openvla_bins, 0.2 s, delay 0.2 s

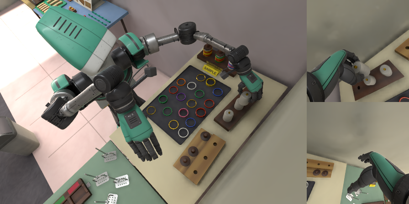R -12 108 545, 20 49 85, 43 73 -53, 96, tips 15 -12 123, 21 106 124, 4 106 125, -13 107 122, -28 104 102. L 440 -28 837, 19 49 85, -62 -61 49, 39, tips 16 -21 124, 22 -75 126, 4 -74 125, -12 -68 122, -28 -88 110. Base. Camera 985, -20 -49 -85

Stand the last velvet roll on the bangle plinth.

128 128 128 128 128 128 255 128 128 128 128 128 128 128 128 128 128 128 128 128 128 128 153 109 147 128 128 128 64 128 128 128 128 128 128 128 128 128 128 128 128 128 128 128 128 128 128
